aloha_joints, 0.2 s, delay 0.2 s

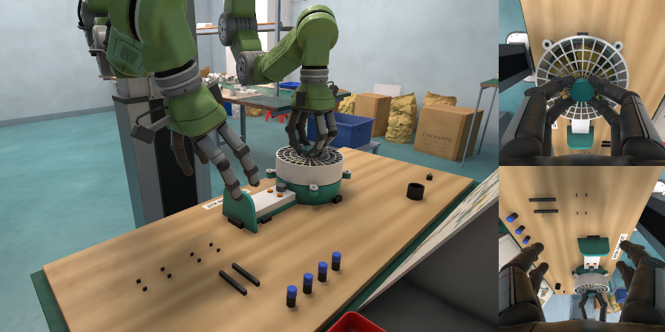R joints 13 -25 84 47 145 142 -63, 465 -203 153, 0 34 -94, -100 -1 0, 115, tips 18 -65 147, 18 65 146, -18 65 147, -18 -65 147. L joints -18 -22 60 76 117 151 -45, 428 87 120, 0 0 -100, 100 1 0, 18, tips 19 17 146, 18 -17 146, -18 -16 145, -18 16 146. Torso joints 761. Base. Camera 853 -475 351, -70 61 -37, 67 75 -2
[-0.307, -0.380, 1.043, 1.328, 2.048, 2.638, -0.781, 0.14, 0.019, 0.017, 0.146, 0.018, -0.017, 0.146, -0.018, -0.016, 0.145, -0.018, 0.016, 0.146, 0.229, -0.434, 1.466, 0.826, 2.526, 2.483, -1.099, 0.91, 0.018, -0.065, 0.147, 0.018, 0.065, 0.146, -0.018, 0.065, 0.147, -0.018, -0.065, 0.147, 0.761, 0.000, 0.000, 0.000]

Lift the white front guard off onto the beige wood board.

[-0.301, -0.447, 1.247, 1.237, 1.935, 2.768, -0.893, 0.02, 0.019, 0.006, 0.142, 0.018, 0.002, 0.138, -0.018, -0.001, 0.139, -0.018, -0.001, 0.139, 0.229, -0.434, 1.466, 0.826, 2.526, 2.483, -1.099, 0.91, 0.018, -0.065, 0.147, 0.018, 0.065, 0.146, -0.018, 0.065, 0.147, -0.018, -0.065, 0.147, 0.761, 0.000, 0.000, 0.000]
